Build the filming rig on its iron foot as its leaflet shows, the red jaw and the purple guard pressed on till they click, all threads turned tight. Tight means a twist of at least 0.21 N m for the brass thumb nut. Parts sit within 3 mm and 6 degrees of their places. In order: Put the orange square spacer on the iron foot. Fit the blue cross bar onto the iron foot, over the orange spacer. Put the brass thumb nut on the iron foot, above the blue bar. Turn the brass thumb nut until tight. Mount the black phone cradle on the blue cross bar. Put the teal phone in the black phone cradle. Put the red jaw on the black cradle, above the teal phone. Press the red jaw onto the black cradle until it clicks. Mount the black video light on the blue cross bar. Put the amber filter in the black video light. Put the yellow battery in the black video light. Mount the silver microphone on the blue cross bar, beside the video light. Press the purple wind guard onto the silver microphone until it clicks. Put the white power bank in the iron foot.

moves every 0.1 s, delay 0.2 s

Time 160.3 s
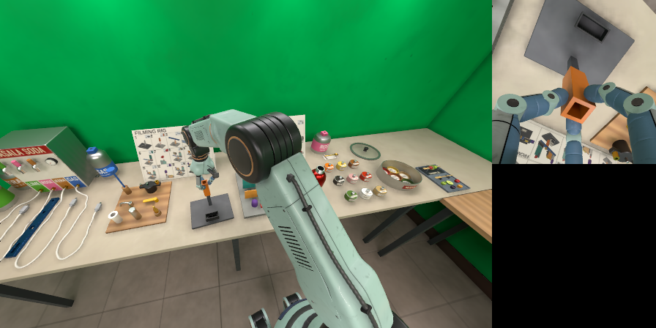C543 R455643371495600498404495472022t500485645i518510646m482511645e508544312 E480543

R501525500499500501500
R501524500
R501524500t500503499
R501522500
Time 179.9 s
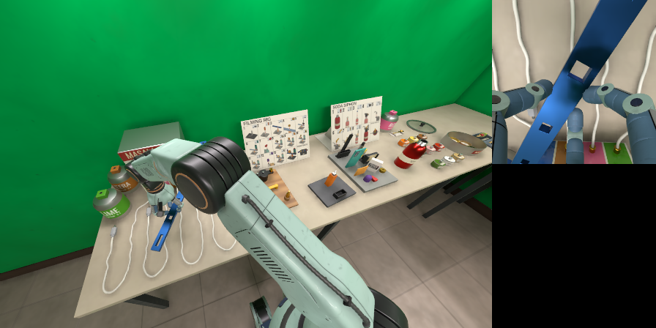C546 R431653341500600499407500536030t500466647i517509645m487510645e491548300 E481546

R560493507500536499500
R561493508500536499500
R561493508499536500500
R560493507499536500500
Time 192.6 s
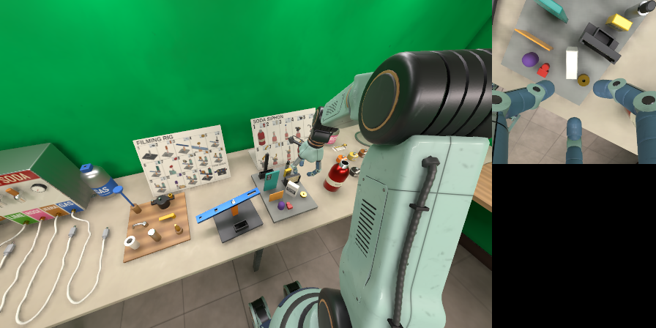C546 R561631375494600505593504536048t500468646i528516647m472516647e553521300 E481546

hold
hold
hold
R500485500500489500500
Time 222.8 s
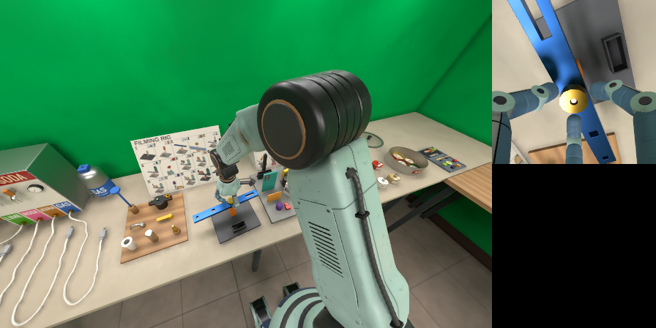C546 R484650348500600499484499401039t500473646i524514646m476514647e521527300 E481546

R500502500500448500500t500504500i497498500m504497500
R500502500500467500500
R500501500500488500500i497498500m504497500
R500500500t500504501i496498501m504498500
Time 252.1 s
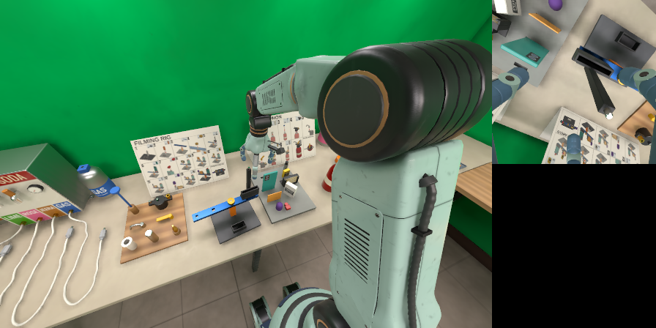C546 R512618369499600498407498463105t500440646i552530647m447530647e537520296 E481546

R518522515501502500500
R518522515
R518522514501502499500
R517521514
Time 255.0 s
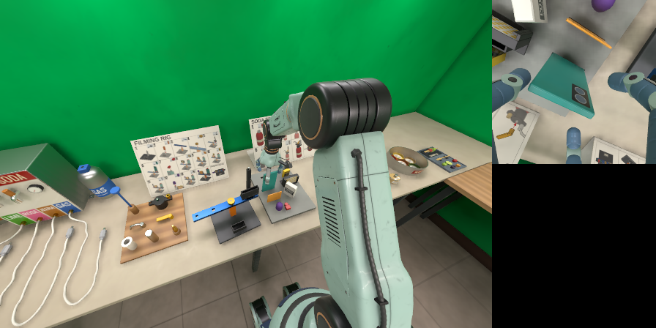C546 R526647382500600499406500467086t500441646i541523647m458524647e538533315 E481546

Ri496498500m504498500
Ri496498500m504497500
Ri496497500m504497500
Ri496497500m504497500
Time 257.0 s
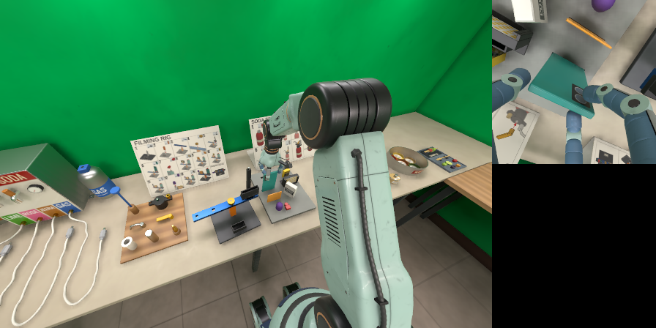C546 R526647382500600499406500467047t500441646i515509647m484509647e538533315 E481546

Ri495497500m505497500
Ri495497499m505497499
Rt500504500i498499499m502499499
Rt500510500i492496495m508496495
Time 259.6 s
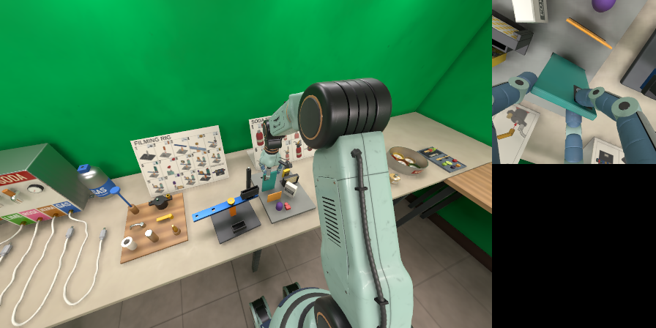C546 R526647382500600500406500467032t500449646i510505646m491505646e538533314 E481546

R500450499500499500500
R500442499500498500500i475490483m524491484
R499437499500497500500
R498439496500497500500
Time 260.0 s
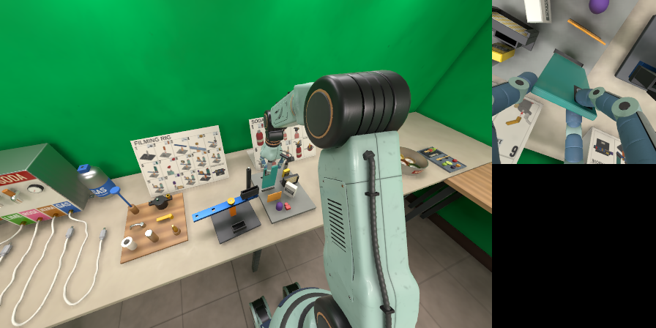C546 R526631382500600500406500466032t500449646i510505646m491505646e540526306 E481546

R492447483500497500500i475491483m524492484
R484458467500497500500
R478475454499498500500
R474491449499498500500
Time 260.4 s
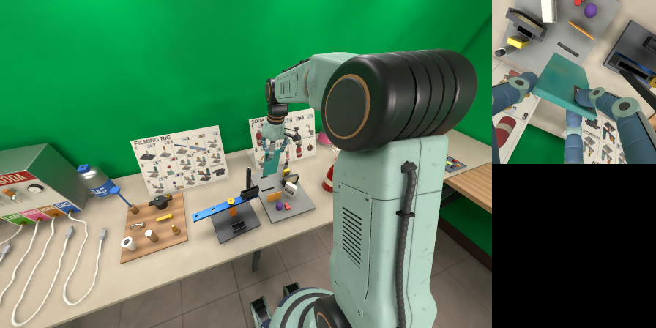C546 R523605374500600501408500462032t500450646i509506646m490506646e541518293 E481546

R465500458499497500500
R458503470499497500500
R463508487
R474511498
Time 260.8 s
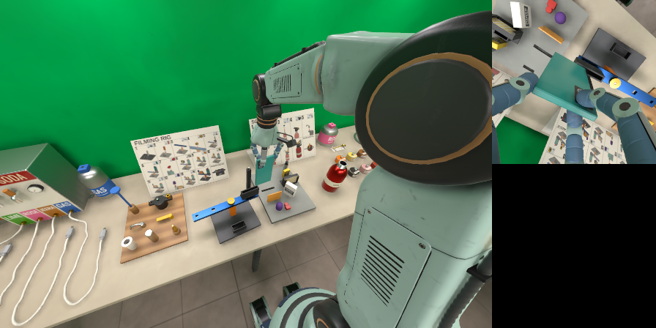C546 R508603356500600500409500458032t500450646i509507646m490506646e540512281 E481546

R487508502
R496503501
Rt500515498i475490484
hold
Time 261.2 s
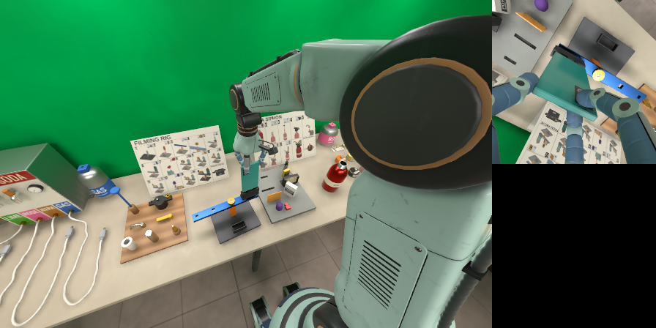C546 R501606355500600499409500458032t500450646i509507646m490506646e537514283 E481546

hold
R502504502i474490483m526491484
R503508504500501500500
R502509503
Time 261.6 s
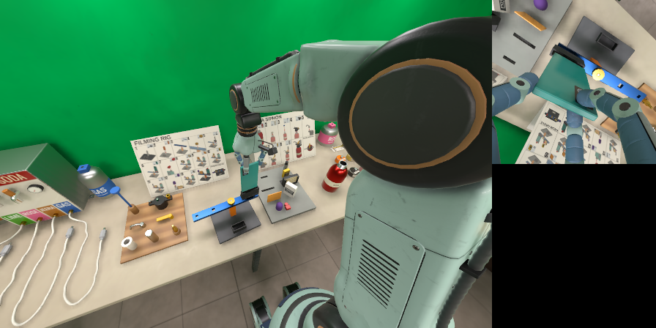C546 R502607356500600499409500458032t500450646i509507646m491507646e537514284 E481546

R501506501
R500503500501500500500
hold
hold
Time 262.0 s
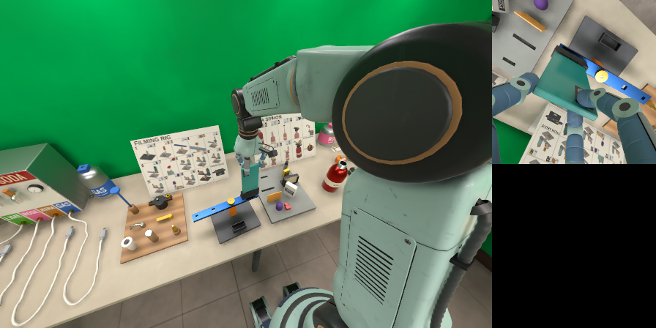C546 R502610357500600499409500459032t500451646i509507647m490507646e537514285 E481546

hold
R500505500
R501511499500500501500t500514498i474490483m526492483
R501514499
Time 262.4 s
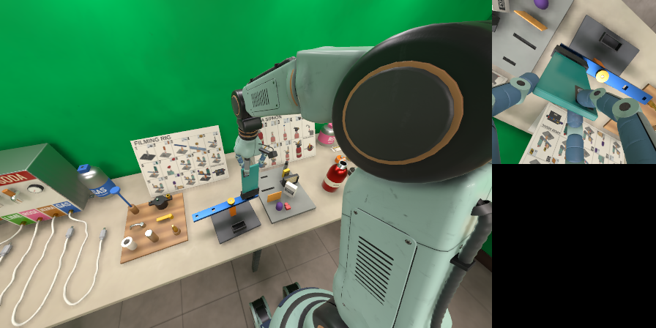C546 R502611357500600500409500459032t500451646i509507647m490507647e537515285 E481546

R501513500
R501511500
R501508500
R500504499
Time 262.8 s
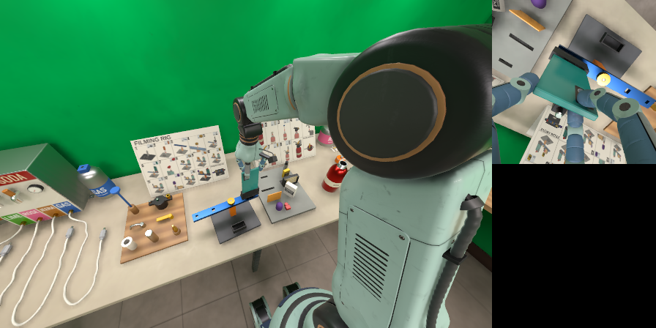C546 R502616357499600500409499459032t500451646i509507647m491507646e536515287 E481546

hold
Rt500513498i474491483m525492484
hold
R500500500t500509499i481492488m519492489
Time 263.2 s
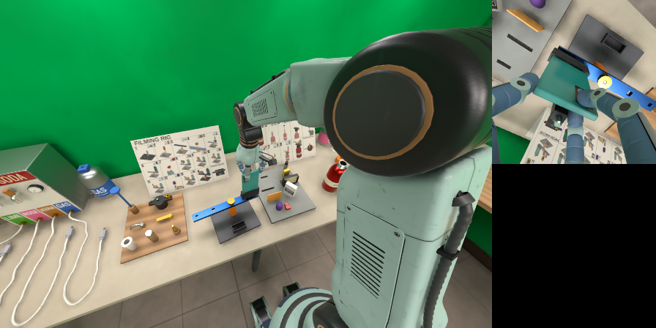C546 R502618356499600500409499459033t500451646i509508647m491507647e536516287 E481546

Rt500503500i493497497m507498497
Rt500499500i501500500m499501500
Rt500497500i502502500m497502500
Rt500495500i504503500m496503500
Rt500483500i526514499m474514499
Rt500478500i541522498m460522498
Rt500484500i533518499m467518499
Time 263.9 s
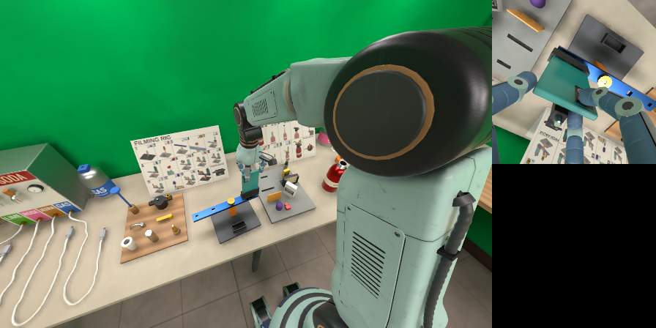C546 R502618356499600500409499459042t500446647i514510647m486510647e536516287 E481546

Rt500496500i519510499
Rt500505500i506503500m494503500
Rt500508500
Rt500509500
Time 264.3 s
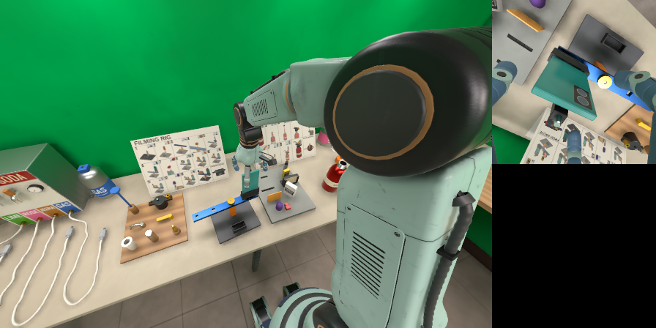C546 R502618356499600500409499459108t500429647i550529647m450529646e536516287 E481546

Rt500509500
Rt500507500
hold
R500498500
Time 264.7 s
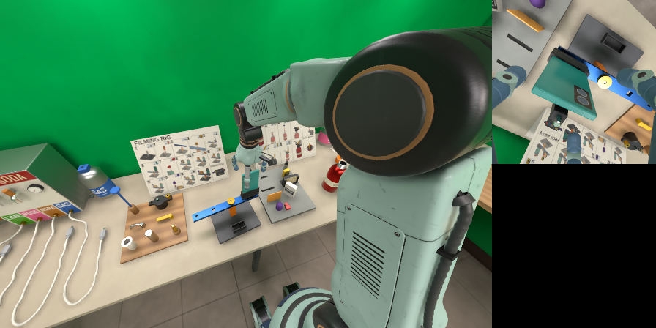C546 R502618356499600500409499459102t500439647i550529647m450529647e536516287 E481546

R500487500
R501474500500502501500
R503468500500510500500
R506470500499519499500
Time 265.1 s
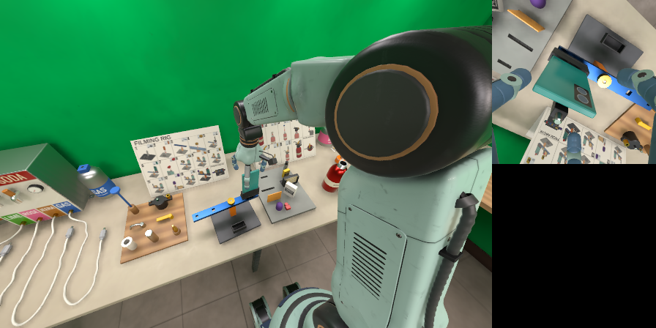C546 R503614356499600500409499459100t500442647i550529647m450529647e537514285 E481546

R516485500499524499500
R527502500499524500500t500504500i495497500m505497500
R532510499499523500500t500510500i490494500m510494500
R532512499499522500500i490494500m510494500
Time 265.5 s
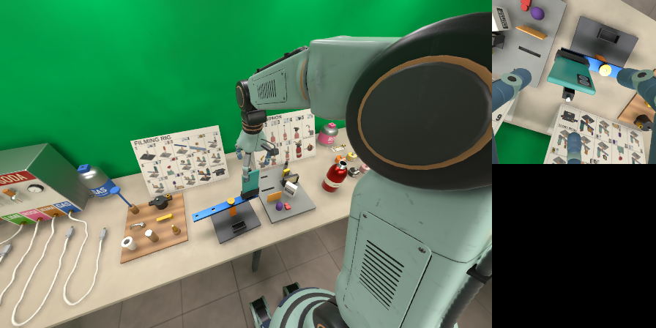C546 R508605357499600500401499486100t500442647i550529647m450529647e540513282 E481546

R532512499499522499500t500508500i490494500m510494500
R532512500499522499500t500505500i490494500m510494500
R532512500499522500500t500511500i490494500m510494500
R532513499499522500500t500512500i491494500m509495500
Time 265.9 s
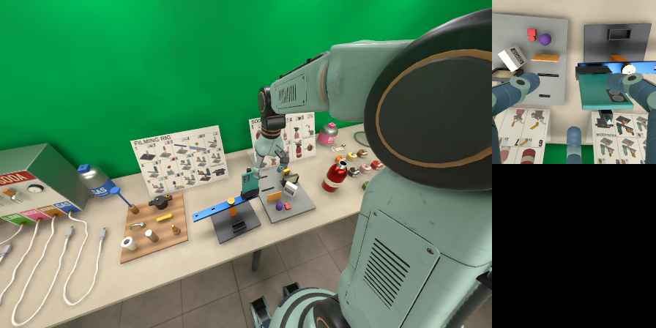C546 R522610356499600498402499520075t500453647i539522647m462522647e543512281 E481546

R531514499499522500500t500512500i495497500m504497500
R530515499499523500500t500506500i496498500m503498500
R528518499499524500500t500503499i495497499m504497499
R526522500499525499500t500508497i488493496m512493496
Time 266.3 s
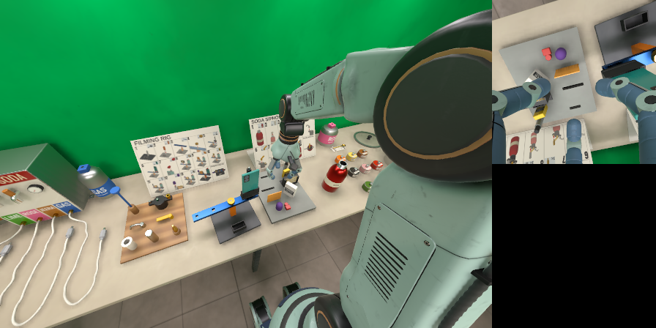C546 R537617356497600497417499555051t500467647i529517647m471517647e545513283 E481546

R523526500499526500500t500501500i500500499m501500500
R519528500500526500500i503502501
R514530499500526500500
R509532499500525500500i503502501
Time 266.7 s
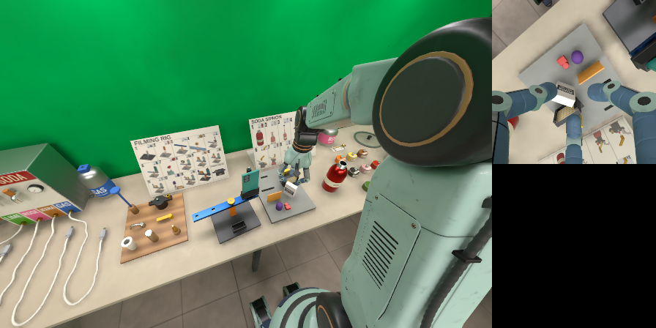C546 R547628356495600497444500583042t500470646i525514646m475514646e548515288 E481546

R505533499500523501500t500499500
R503534500500523501500
R501534500500522501500
R500534500500522501500
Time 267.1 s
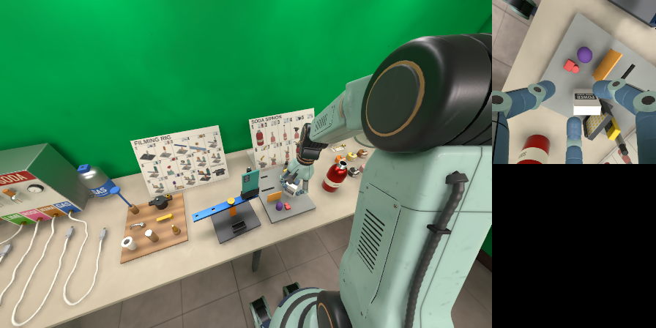C546 R550642356493600499477500597047t500468647i528516647m473516646e549518296 E481546

R500534499500522500500
R500533500500521500500
R500532500500516501500
R500528500501509501500
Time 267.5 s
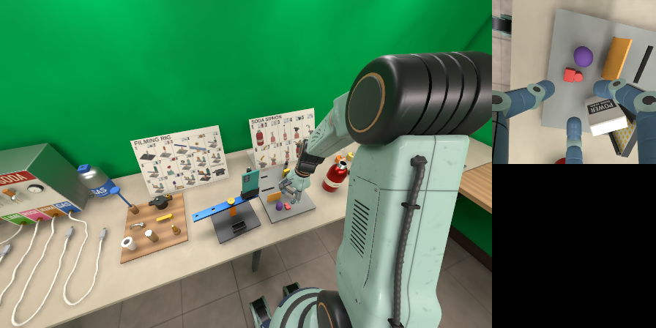C546 R550655356492600500506500600047t500468647i528516647m473516646e550524306 E481546

R500517499501504500500
hold
R500500500500500500500
hold
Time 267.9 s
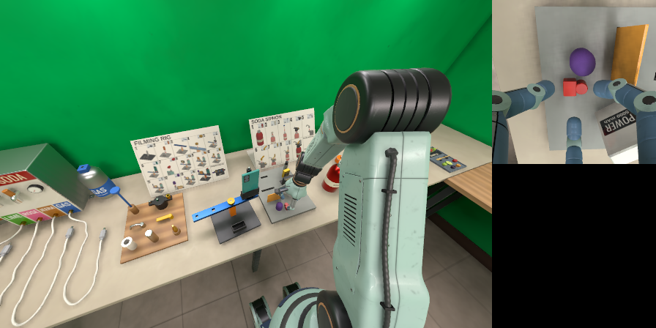C546 R550665356492600502519500598047t500468647i528516647m473516646e550528310 E481546

hold
R501511501
R502521501
R502524501
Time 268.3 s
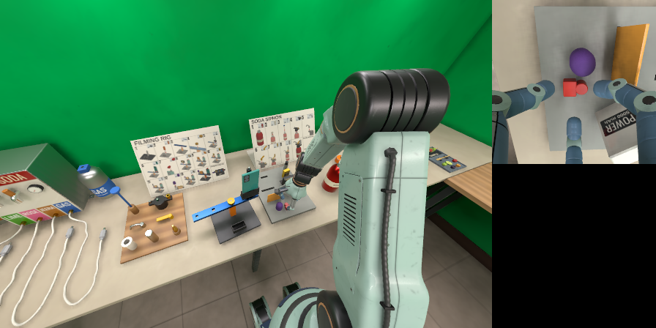C546 R550667356491600502519500598047t500468647i528516647m473516646e550529312 E481546

R501521500
R500512499
hold
R500500500
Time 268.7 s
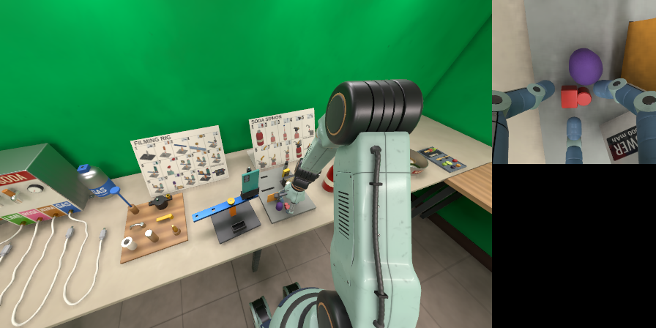C546 R551675356492600502519500598047t500468647i528516647m473516646e551535318 E481546

Rt500505500i496497500m504498500
hold
Rt500505500i496498500m504498500
Rt500505500i496498500m504497500
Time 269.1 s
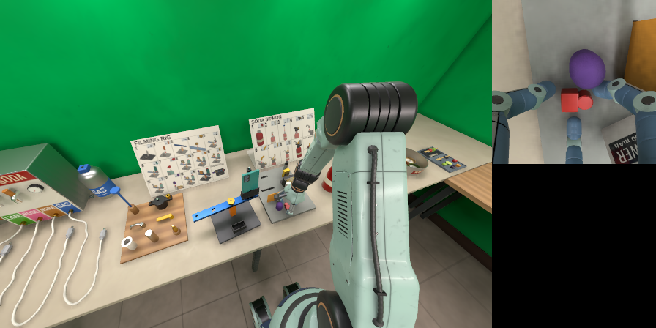C546 R551675356492600502519500598041t500472647i525514647m475515646e551535318 E481546

Rt500505500i496498500m504497500
Rt500505500i496498500m504497500
Rt500505500i496498500m504498500
Rt500505500i496498500m504498500
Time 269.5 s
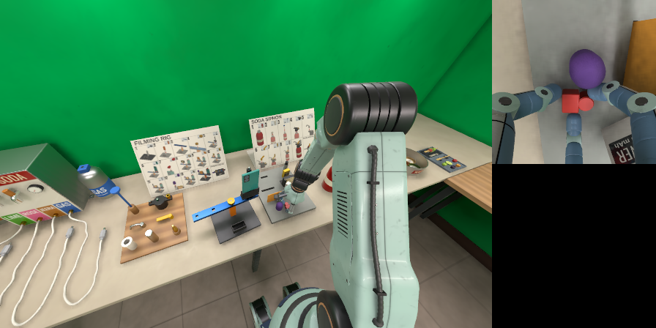C546 R551675356492600502519500598030t500478647i521512647m480511646e551535318 E481546

Rt500505500i496497500m504498500
Rt500501500i499499500m501500500
Rt500505497i492496496m508496496
Rt500510495i485492492m514492492
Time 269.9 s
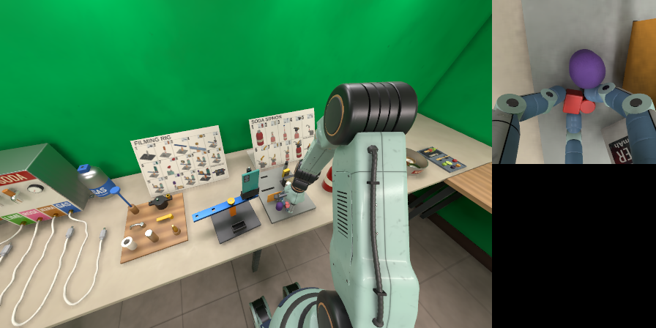C546 R551675356492600502519500598024t500482647i519510647m482510647e551535318 E481546

Rt500514493i481490489m519489489
Rm518490490
hold
hold
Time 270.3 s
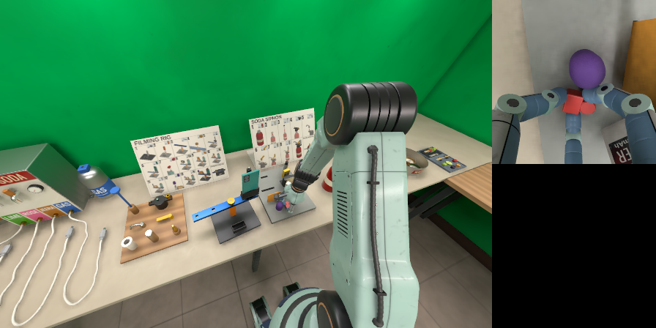C546 R551675356492600502519500598020t500484645i517509646m483509646e551535318 E481546

R500485500
R500467500500499500500
R500452499500497500500
R500444500499495500500
R498440501499494500500
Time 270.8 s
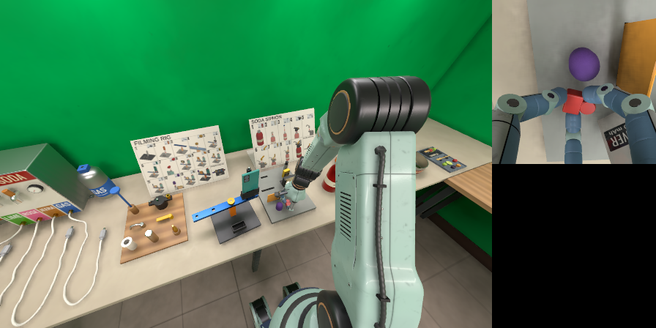C546 R551666356491600502518500598020t500484645i517509646m483509646e550527309 E481546

R495440501499494499500
R487441501499494499500
R478445501499494500500
R469450502499493500500i483490491m518492491
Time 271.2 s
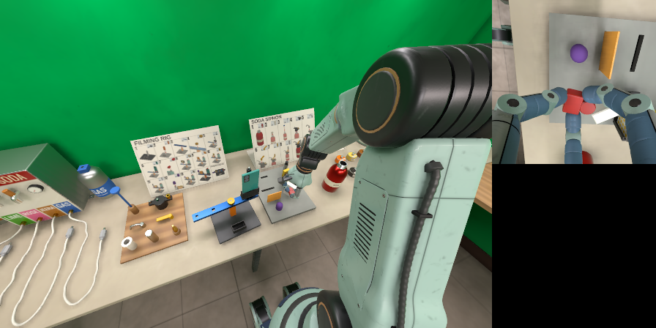C546 R548637356492600501508500600020t500484645i517509646m483509646e548516292 E481546

R461455502500493500500
R454460502500494500500
R451463502499494500500
R450465503499494500500
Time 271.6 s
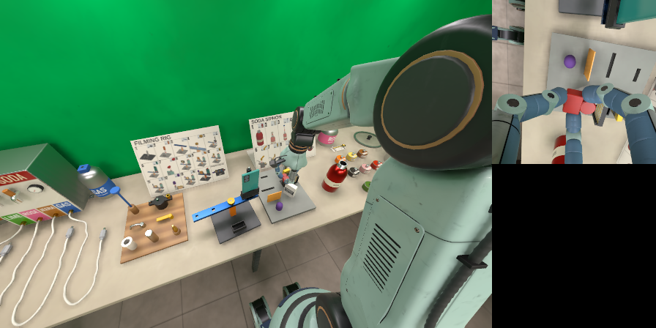C546 R534619357493600500499500600020t500484645i517509646m484509646e545512282 E481546

R451467503499494500500
R452473502500494500500
R458484502500494500500
R474505501500496501500
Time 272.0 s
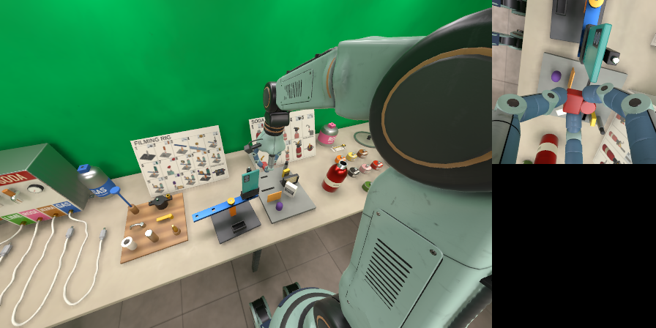C546 R513604357494600498490501600020t500484645i517509646m484509646e541512281 E481546

R491522501499498501500
R500518500
R501507500
hold
